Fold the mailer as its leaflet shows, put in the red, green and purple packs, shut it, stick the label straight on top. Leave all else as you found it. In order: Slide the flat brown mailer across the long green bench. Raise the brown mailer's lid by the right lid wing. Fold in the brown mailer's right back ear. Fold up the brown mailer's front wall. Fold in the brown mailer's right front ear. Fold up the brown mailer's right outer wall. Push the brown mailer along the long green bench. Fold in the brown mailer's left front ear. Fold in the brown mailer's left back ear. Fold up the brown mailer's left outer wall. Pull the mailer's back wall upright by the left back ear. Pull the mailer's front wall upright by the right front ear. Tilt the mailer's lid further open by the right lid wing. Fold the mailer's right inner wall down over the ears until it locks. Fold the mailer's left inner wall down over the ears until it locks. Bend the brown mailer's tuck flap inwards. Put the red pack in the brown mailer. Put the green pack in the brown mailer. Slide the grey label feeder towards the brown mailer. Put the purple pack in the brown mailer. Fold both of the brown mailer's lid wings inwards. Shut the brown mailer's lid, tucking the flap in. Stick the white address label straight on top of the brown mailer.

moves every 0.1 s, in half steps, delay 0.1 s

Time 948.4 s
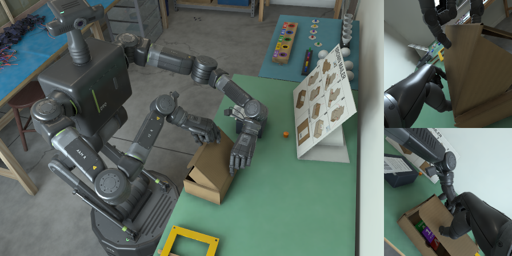C545 R499721445525596487596474488033t515514624i515579625m507543574r490540566l478539559e424701388 L522746433488597477545526585040t515491624i515416625m506457574r490460566l479461559e498698525

R496538501483500467500t500501500e477534498
R494540502482500466500e479538500
R490540503484500469500
R487540506485500473500 L497498500
R485534504490500479500t501502501 Lt502500501i499499501
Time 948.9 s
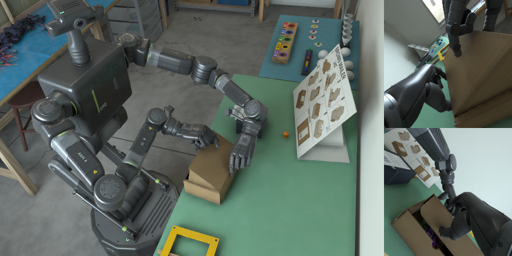C545 R498730445547585475586450493034t515513624i515579625m507543574r490540566l478539559e420708387 L522745433488597477546526585039t515491624i515416625m506457574r490460566l479461559e498698525

R488526505491500484500t501502501
R491514502t501502501
Lt502497500i501501500
Rt501502500 Lt502481498i502517498m500500498r500500498l500500499
Lt503465493i504533493m500500497r500500497l500500497
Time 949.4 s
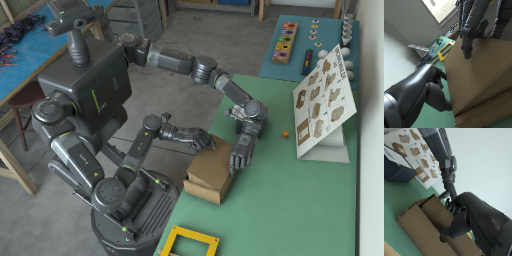C545 R496734446554579471582442495032t515515625i515579625m507543574r490540566l478539559e417713388 L522745433488597477546526585040t514491625i515416626m506457574r490460566l479461559e498698525

Lt504459489i505540488m500500497
R499498498503500503500t501494500i500506500 Lt502480494i502521494m500500497r500500497l501499497
R493494498505500509500t499487500i500511500 Lt500505502i500499501m500500497r500500497l501499498
R487490498509500516500t498483500i500511500 Lt498526507i496476506m500500504r500500502l500500502
R482488497512500524500t497483500e504480489 Lt498529506i496466505m500499503r500499503l500501503
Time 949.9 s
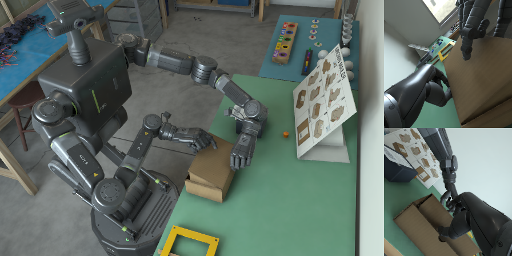C545 R495733446551581473584445494039t517511625i515587625m507543574r490540566l478539559e417713388 L522745432488597477545526585000t517462620i517443621m507457569r490460562l479460555e498698525

R485492497508500519500t497484499 Lt499524503i498476502m500499503
Rt497487498 Li500491499m500500502r500500502l500500502
Rt498490498 Lt500506500
Rt499498499 Lm500500501
R498498501500500500500t500506501
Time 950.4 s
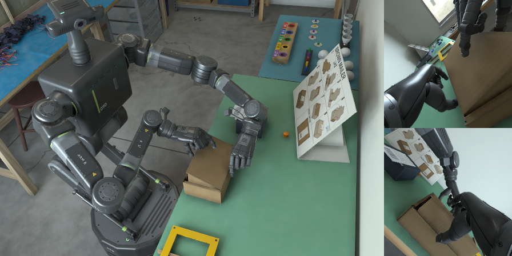C545 R493733446543587477589454492059t514494623i515591625m507543574r490540566l478539559e418710387 L522746432488597477545526585040t515490624i515415625m506457575r490460566l479461559e498699526

R490494501505500509500t501508501 Li500501501
R480488501511500522500
R476488502516498528500
R477496504515498527500 L499498498
R480510504511500519500
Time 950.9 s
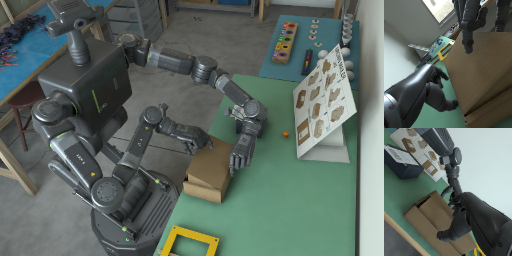C545 R489732447531594484594467490051t515501624i515591625m507543574r490540566l478539559e418709386 L522745432488597477545526585040t515491624i515416626m506456574r490460566l479461559e498699526

R484520506506500513500
R488528505504500507500 L498496501
R488534505
R491536502i501497501e492512499
R494536502e492510499
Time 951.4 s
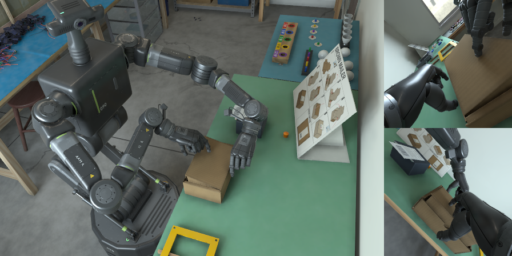C545 R486737448524596488596475488052t515501624i514594625m507543574r490540566l478539559e416711386 L522745432488597477545526585040t515491624i515416626m506456574r490460566l479461559e498698525

R496530501i501496501
R497518503 L500496500
R497500503i501496501 L506494498
R498482501 L515486496500498500500
R494462500i501495500 L521468498
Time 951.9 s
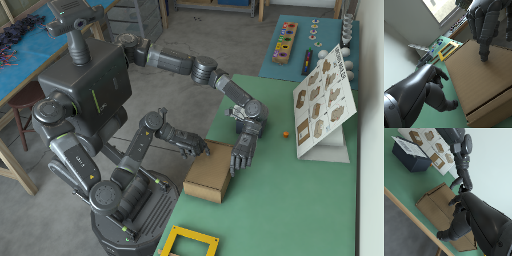C545 R485741448524596488596475488052t515501624i515592626m507543574r490540566l478539559e415713386 L523745432488597477545526585040t515491624i515416626m506456574r490460566l479461559e498698525

R489444496i500499500 L525446505
R473432489i500502499 L523420517
R458426481e495462475 L517404530
R449430477 L512404548
R452440478 L506416563
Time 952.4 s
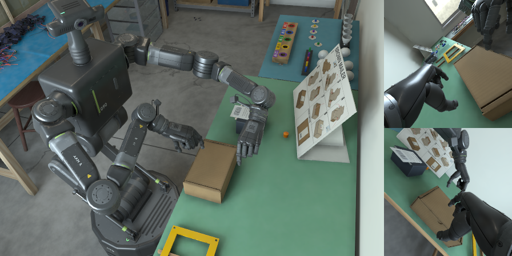C545 R481729446523597488596475489051t515501624i515591625m507543574r490540566l478539559e416707384 L528732434488597477545526586040t515491624i515416626m506456574r490460566l479461559e500692525

R465460483 L501438585e513474586
R481476490 L497456602
R493490498 L493468613
L492474614
L493476603
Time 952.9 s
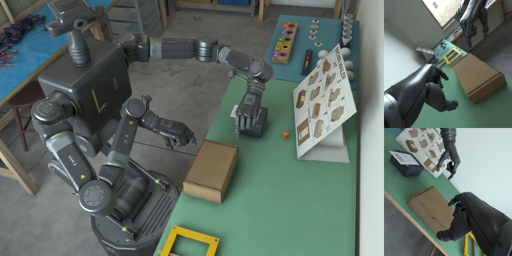C545 R474720443523596488596475489051t515501624i515591625m507543574r490540566l478539559e414703380 L529717457488597477544526586040t515491624i515416626m506456574r490460566l479461559e502686545

R497498500 L493480587
L494486555
L496492527
hold
hold
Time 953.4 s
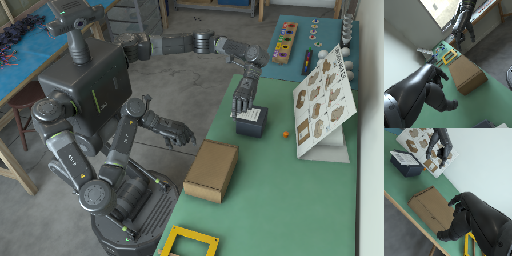C545 R474720443523597488596475489051t515501624i515591625m507543574r490540566l478539559e414703380 L528714472488597477544526586040t515491624i515416626m506456574r490460566l479461559e500686561

L497498497
hold
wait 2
L497498497
hold
hold
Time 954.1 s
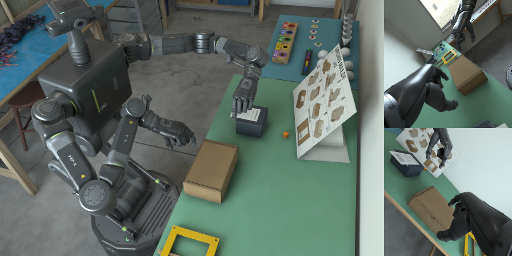C545 R474720443523597488596475489051t515501624i515591625m507543574r490540566l478539559e414703380 L528714472488597477545526586040t515491624i515416626m506456574r490460566l479461559e500686561

hold
B499502499
B497510495
B493523487
B488537479
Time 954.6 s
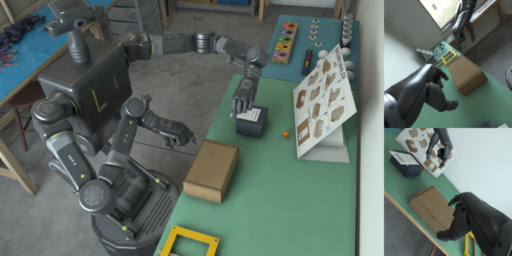C545 R474720443523597488596475488051t515501624i515591625m507543574r490540566l478539559e414703381 L528714472488597478545526585040t515491624i515416626m506456574r490460566l479461559e500686561

B485549473
B483554471
B483556470
B484551472
B487542477
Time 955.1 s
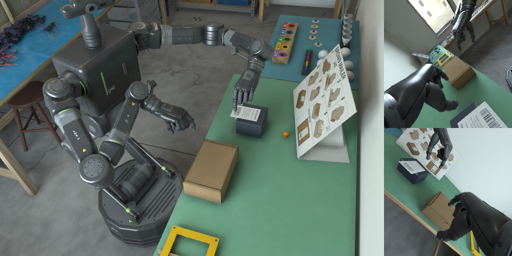C545 R475720463522596485594475478051t515501624i515591625m507543574r490540566l478539559e408703404 L531714486485596478553526580040t515491624i515416626m506456574r490460566l479461559e511686575

B491530483
B495516491
hold
hold
hold
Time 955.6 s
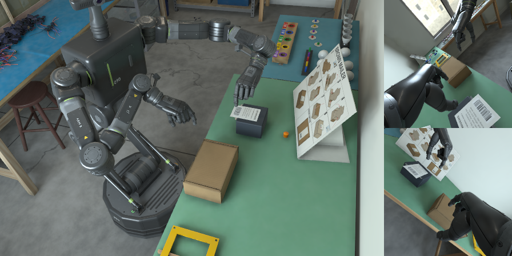C545 R475720470521596484593475474051t515501624i515591625m507543574r490540566l478539559e405703416 L533714491484597479557526578040t515491624i515416626m506456574r490460566l479461559e518686582

hold
hold
hold
hold
hold
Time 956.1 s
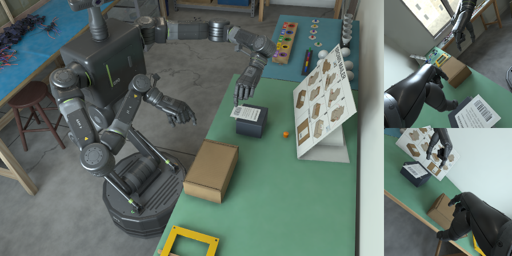C545 R475720470521597485594475474051t515501624i515591625m507543574r490540566l478539559e406703416 L533714491485597479557526578040t515491624i515416626m506456574r490460566l479461559e518686583

hold
R497498500i500502501m499500502
Rt500496501i502506501m499502516
Rt500491499i506509500m498515536
Rt500488499i506510499m499547547
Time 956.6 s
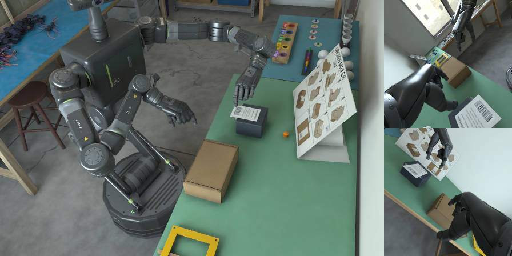C545 R475720470521597485593475474056t515499625i516596626m506543584r490540566l478539559e406703416 L533714491485597479557526578040t515491624i515416626m506456574r490460566l479461559e518686583

Rt500490498i506508498m501559533
Rt500494499m502543514
Rm502523501
hold
hold
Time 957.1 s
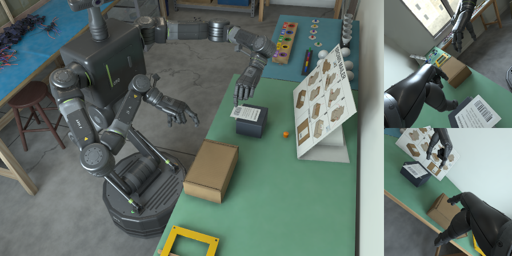C545 R475720470521597485593475474096t515488623i523601626m506604626r490540566l478539559e406703417 L533714491485597479557526578040t515491624i515416626m506456574r490460566l479461559e518686583

Lt500501500i501498500m500500502
Lt500506501i503492501m499498516
Lt500514500i505487500m498484536
Lt500518499i506485499m499452546
Lt500515498i506486498m501442533
Lm502458513
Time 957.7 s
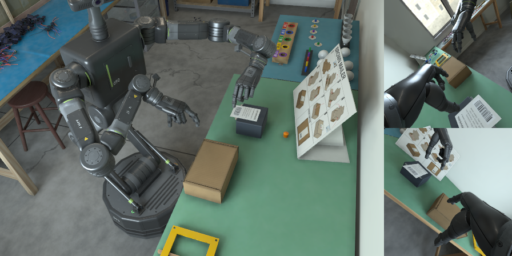C545 R475720470521597485593475474096t515488623i523601626m507606626r490540566l478539559e406703416 L533714491485597479557526578067t515504625i520403626m504441612r490460566l479461559e518686583

Lm501478501
hold
Rt500501501i500502500m500499500 Lt500499500i500504501m500502500
R504498507499500496500t500506502i500496500m500494500 L497498487506496498500t500494501i500509501m500511500
R513498515498500491500t500512502i500491500m500489500 L496500467512488495500t500489501i500514501m500512500
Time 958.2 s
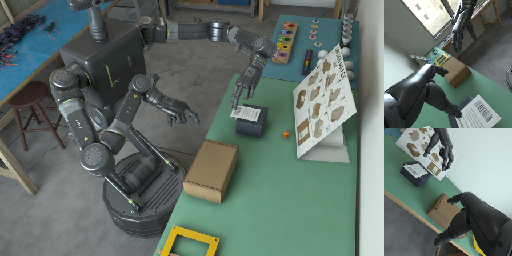C545 R475720470521597485593475474096t515488623i523602626m507606626r490540566l478539559e406703416 L533714491485597479557526578096t515512623i524395625m506395625r490460566l479461559e518686583

R522496526497500487500t500514501i500489500m500489500 L492504444519480492500t500485501i500512500m500512500
R527496532496502483500i501490500m500489500 L492506428524476488500t500487500i500511500m500512500
R531496537496502480500i501490500m500488500 L491506418528474487500t500488500i500511500m500512500
R532498538496502480500i500490500m500488500 L493506417530472485500t500487500i500511500m500512500
R535496538496502480500t500502498i500490500m500488500 L491506416530470485500t500487500i500511500m500512500
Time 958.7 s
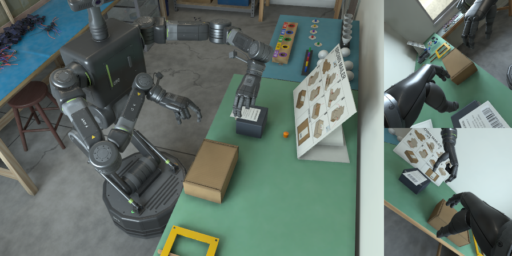C545 R481720476531593482590465474069t515504626i524587626m506589626r490540566l478539559e412705421 L532716478493599493546510588064t515494624i523415626m506416625r490460566l479461559e519682571

R534496540495502478500t500508500i500489500m500488500e536506530 L491506418530470485500t500489500i500505500m500505500e484458401
R534496540495502478500t500511500i500488500m500488500 L491506421528472487500t500497500i500505500m500505500e477458396
R534496540495500478500t500511500i500494500m500492500 L493506427527476488500t500498500i500504500
R535496538496500480500t500510500i500494500m500494500 L495506444519482489500i500502500m500502500
R535496538496500480500t500511500m500496500 L496502464512488492500t500501500i500501500
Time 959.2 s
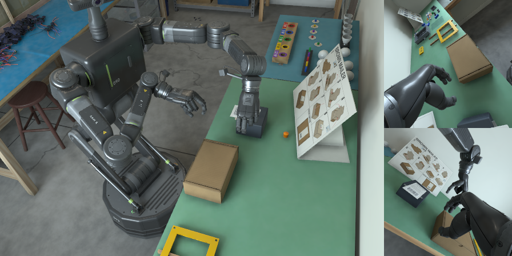C545 R490719485546586478583450475042t515514625i524571626m506571626r490540566l478539559e421707429 L531718460502599516524484596040t515481624i523426626m506427625r490460566l479461559e515673548

R534496540496502480500t500500499i500497499m500498499 L498498486505494496500t500499500i500502500m500501500
R535496541495502478500t500505499i499496499m500496499r500500499e530506535 L497498497t500493499i500504499m500504499r500500499l500500499
R535498541495502478500t500503500i500500499m500499500r500501500e530504535 Lt500498500i501500500m500499500r499500500l501500500
R535498538496502480500i500501500m500500501r500501500e527504535 Li500499500m500499500r499500500
R535498538496502480500t500501500i500501500m500501500e527506538 Lr500500501l500500501
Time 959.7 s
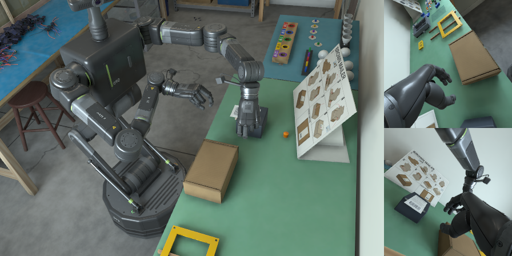C545 R500718494559576474573435476028t515523624i523566625m506566625r490540566l478539559e428709438 L531719456504597522518478596032t515477624i524430625m506430625r490460566l479461559e512672541

R534498537496500480500t500505499i500498500m500498499r500500499e524506537
R535496538495500478500t500502500i500500501m500501500r500499500e522506539
R535496538496502480500i500501500e518516543
R535496538496502480500e512528548
R534498537496502480500e504538549
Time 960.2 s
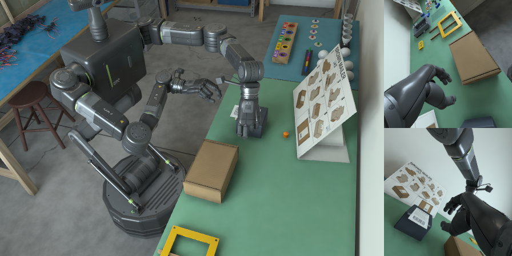C545 R509718502571564471561424478026t515526624i524567626m506567625r490540566l478539559e434711447 L531718456504597522518478596036t515479624i523428625m506428625r490460566l478461560e512672541

R530498532496500480500e498540547
R525498529496500483500e495538544
R516498518e495528531
hold
R500496500500500497500
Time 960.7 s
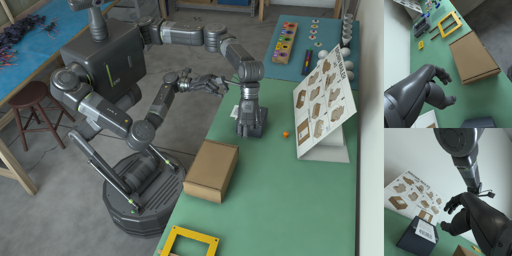C545 R516717509578554468550416480026t515526624i523568625m506567625r490540566l478539559e434720458 L531719456504597522518478596036t515479624i523428625m506428625r490460567l478461560e512672541

R497498500
hold
hold
R499524498499500496500e482528507
R502552499496500493500e461556520
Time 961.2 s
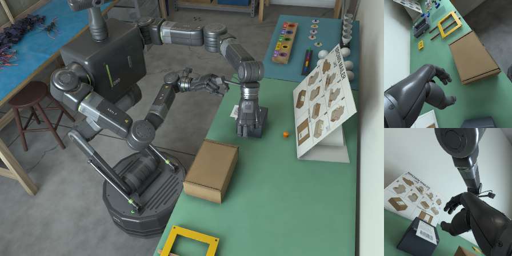C545 R517717510579553468549415480026t515526624i523568625m506567625r490540566l478539559e434720458 L531719456504597522518478596036t515479624i523428625m506428625r490460567l478461560e512672541

R503584497497500490500e450572527
R507590496495500488500e449568533
R513584494497500490500e464548528
R523564491496500493500e484522521
R529538488
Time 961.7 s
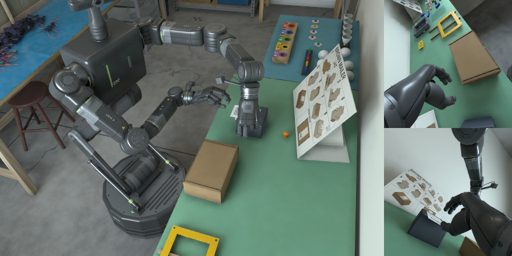C545 R519734509582546466542411483026t515526624i523568625m506568625r490540566l478539559e424734464 L531719456504597522518478596036t515479624i523428625m506428625r490460567l478461560e512672541

R532522486
R528506487
R522500489
R512498492
hold
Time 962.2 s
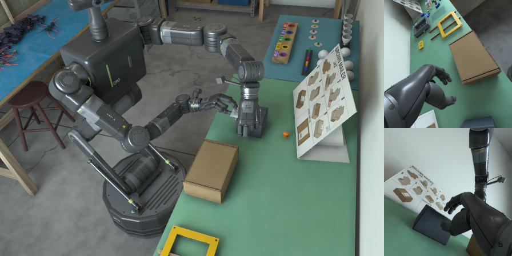C545 R526740507583544466541410483026t515526624i523568625m506568625r490540566l478539559e425733466 L531719456504597522518478596036t515479624i523428625m506428625r490460567l478461560e512672541

hold
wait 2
Rt500503500i500499500m500497500
Rt500505500i500496500m500495500
Rt500505500m500494500
Rt500505500i500496500m500494500
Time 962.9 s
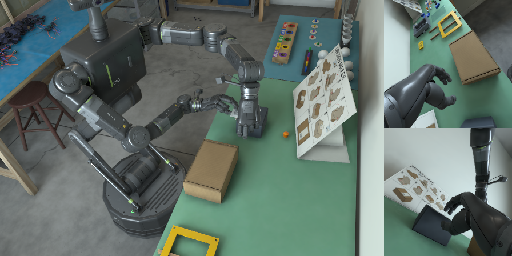C545 R527740506583544466541410483022t515528624i524566625m506565626r490540566l478539559e425733466 L531719456504597522518478596036t515479624i523428625m506428625r490460567l478461560e512672541

Rt500504500i500496500m500494500
Rt500504500m500494500
Rt500504500i500496501m500494500
Rt499504500i500496501m500494500
Rt499505500i500495500m500494500
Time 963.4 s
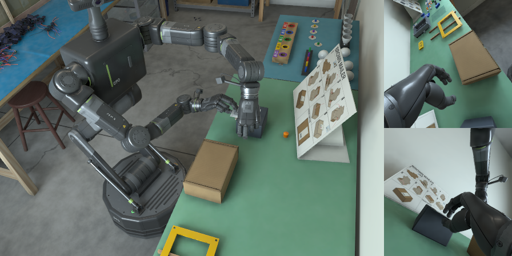C545 R527740506583544466541410483008t516535624i524561625m506556626r490540566l478539559e425733466 L531719456504597522518478596036t515479624i523428625m506428625r490460567l478461560e512672541

Rt500505500i500493499m500499499
Rt500505500i500493500
Rt500504499i500497500m499496498
Rt501507497i499498498m499492497r500500499
Rt501512495i498496496m499490496r500500497l501501498
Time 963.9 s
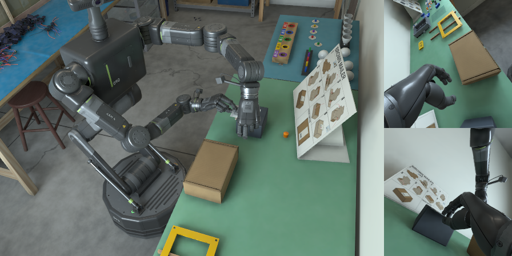C545 R527740506583544466541410483001t515538625i524554627m507555626r490540566l478539559e425733466 L531719456504597522518478596036t515479624i523428625m506428625r490460567l478461560e512672541

Rt502516494i498495496
Rr500500497l501501497
R496498501t502514495m499491496r500500497
R493492504t501513495r500500497l500500498
R487484506500500500500m499490495r500500497l500500498
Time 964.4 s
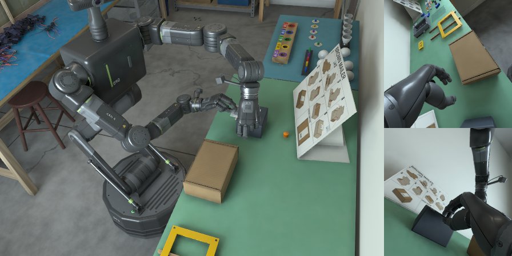C545 R527740506583544466541410484000t515541624i523553625m506554626r490540562l479540556e426733466 L531719456504597522518478596036t515479624i523428625m506428625r490460567l478461560e512672541

R481476508t501511496r500500497l500500498
R471468512l500501498
R471466509
R472466508i499494498r500501498l500501498e501496492
R475464508e504494492
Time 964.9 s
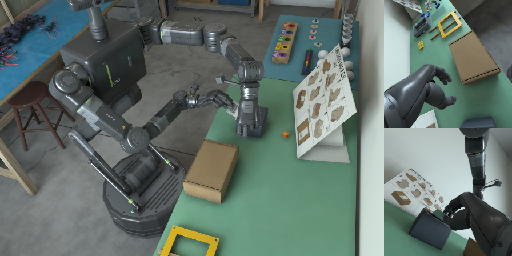C545 R523734508583544466541410484000t514542623i523554625m505552626r490540558l479541553e425733465 L531718456504598522518478596036t515479624i523428625m506428625r490460567l478461560e512672541

R474454509
R475444511m500492496r499501499l500501499
R478434508
R484426506e516484497
R490424503r500502499e520480496
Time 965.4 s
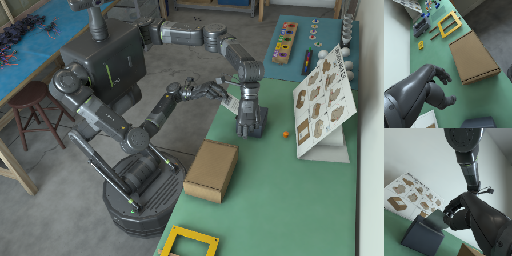C545 R518725510583544466541410483000t515542623i523554625m506552626r490541557l478542551e425732463 L531719456504597522518478596036t515479624i523428625m506428625r490460567l478461560e512672541

R496428501e521478498
R497448500e516484500
R496470498
hold
hold
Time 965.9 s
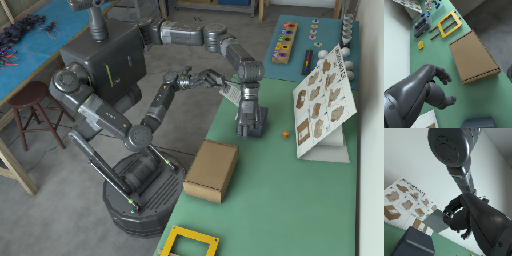C545 R517710511583544466541410483000t515542623i523554625m506552626r490543556l478542551e429728463 L531719456504597522518478596036t515479624i523428625m506428625r490460567l478461560e512672541

hold
hold
hold
R489500475t500510496i499493497
R477500448499500498500
